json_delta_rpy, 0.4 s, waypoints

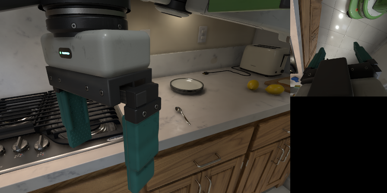R 404 385 269, -9 4 -99, -86 -51 6, 94. Camera 262 389 401, 84 -31 -44, -36 -93 -2

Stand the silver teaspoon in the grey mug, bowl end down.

{"arm": {"position": {"x": 86.8, "y": -39.9, "z": -28.9}, "rotation": {"roll": -2.7, "pitch": -4.0, "yaw": 8.7}, "grip": 0.40}}
